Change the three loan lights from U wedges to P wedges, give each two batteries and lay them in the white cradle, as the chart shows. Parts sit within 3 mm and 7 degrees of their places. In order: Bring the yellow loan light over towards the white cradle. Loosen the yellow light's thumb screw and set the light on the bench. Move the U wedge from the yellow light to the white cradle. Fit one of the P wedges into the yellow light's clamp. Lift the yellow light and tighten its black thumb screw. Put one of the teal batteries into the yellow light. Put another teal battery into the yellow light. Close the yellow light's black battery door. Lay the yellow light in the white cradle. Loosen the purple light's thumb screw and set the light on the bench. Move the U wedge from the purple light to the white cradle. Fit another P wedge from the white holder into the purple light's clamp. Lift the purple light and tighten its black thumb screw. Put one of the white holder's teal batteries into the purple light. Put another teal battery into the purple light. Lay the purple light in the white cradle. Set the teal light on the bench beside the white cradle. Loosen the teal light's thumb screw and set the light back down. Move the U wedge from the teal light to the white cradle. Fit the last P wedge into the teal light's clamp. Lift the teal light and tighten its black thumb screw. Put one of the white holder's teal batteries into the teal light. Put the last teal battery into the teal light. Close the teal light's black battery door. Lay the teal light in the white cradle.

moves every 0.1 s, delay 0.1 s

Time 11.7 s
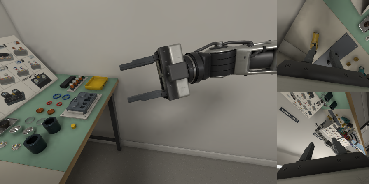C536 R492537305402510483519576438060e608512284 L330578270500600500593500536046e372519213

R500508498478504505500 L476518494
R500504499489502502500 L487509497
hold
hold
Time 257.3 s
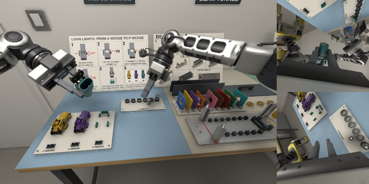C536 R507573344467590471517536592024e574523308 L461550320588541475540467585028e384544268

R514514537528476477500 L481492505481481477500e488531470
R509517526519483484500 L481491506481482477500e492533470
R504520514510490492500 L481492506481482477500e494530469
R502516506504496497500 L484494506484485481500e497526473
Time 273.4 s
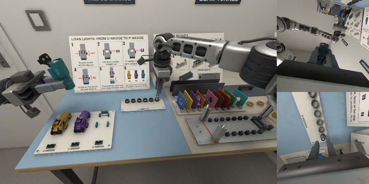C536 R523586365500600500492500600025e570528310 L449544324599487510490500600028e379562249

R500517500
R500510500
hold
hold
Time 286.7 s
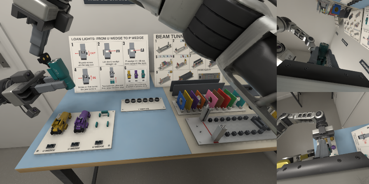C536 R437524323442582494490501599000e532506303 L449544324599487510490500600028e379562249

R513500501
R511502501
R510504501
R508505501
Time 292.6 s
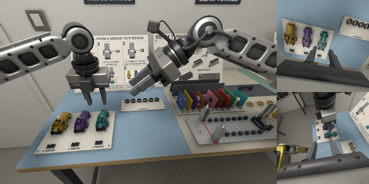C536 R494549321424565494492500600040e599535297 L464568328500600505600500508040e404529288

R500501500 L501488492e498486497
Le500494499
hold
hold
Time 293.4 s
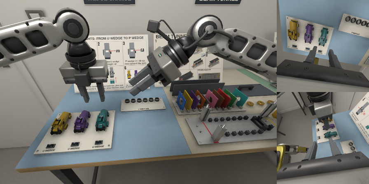C536 R494549321424565494492500600040e599535297 L464564325500600504600500508040e403525287

hold
hold
hold
hold
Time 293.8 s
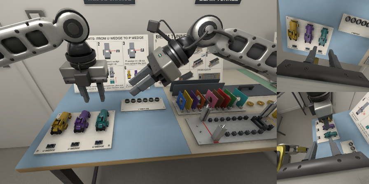C536 R494549321424565494492500600040e599535297 L464564325500600504600500508040e403525287

done
